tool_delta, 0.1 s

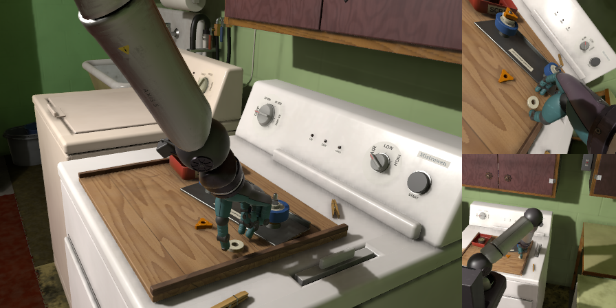R 27 408 650, 0 100 -1, 61 1 79, 44, tips 15 17 125, 24 76 125, 6 76 125, -10 40 66, -22 39 60. Base. Camera 445, 2 36 93, 100 -4 0

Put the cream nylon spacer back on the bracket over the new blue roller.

R500500507499501500492t500505500i500496500m500495500r500500499l500500500 B500500500
